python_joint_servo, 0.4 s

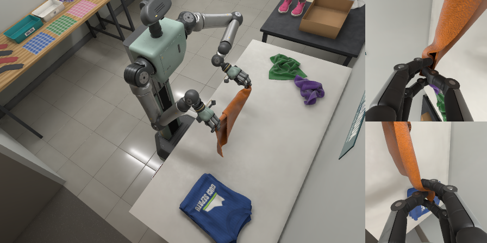R joints 11 10 -15 137 2 -111 18, 519 -190 1117, 59 -4 -80, 80 -3 59, 1, tips 0 -4 142, 23 -3 143, 0 15 148, -23 -10 141. L joints 61 56 -78 140 -53 -80 137, 529 178 1106, 88 -1 -47, -47 -1 -88, 0, tips 0 0 142, 23 3 142, 0 -17 151, -23 10 140. Torso joints 848. Base. Camera 873 -750 2266, -39 37 -84, 82 56 -14
right.servo_j([0.199, 0.182, -0.260, 2.392, 0.031, -1.934, 0.318])
right.gripper.move(0.001)
right.move_thumb(0.000, -0.004, 0.142)
right.move_index(0.023, -0.003, 0.143)
right.move_middle(0.000, 0.015, 0.148)
right.move_ring(-0.023, -0.010, 0.141)
left.servo_j([1.062, 0.984, -1.369, 2.449, -0.917, -1.391, 2.383])
left.gripper.move(0.000)
left.move_thumb(0.000, 0.000, 0.142)
left.move_index(0.023, 0.003, 0.142)
left.move_middle(0.000, -0.017, 0.151)
left.move_ring(-0.023, 0.010, 0.140)
torso.move(0.848)
base.move(0.000, 0.000, 0.000)

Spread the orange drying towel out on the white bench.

right.servo_j([0.199, 0.182, -0.260, 2.392, 0.032, -1.935, 0.318])
right.gripper.move(0.000)
right.move_thumb(0.000, 0.013, 0.132)
right.move_index(0.023, -0.008, 0.141)
right.move_middle(0.000, -0.004, 0.141)
right.move_ring(-0.023, -0.011, 0.141)
left.servo_j([1.064, 0.984, -1.371, 2.449, -0.918, -1.390, 2.385])
left.move_thumb(0.000, -0.015, 0.132)
left.move_index(0.023, 0.003, 0.141)
left.move_middle(0.000, 0.009, 0.140)
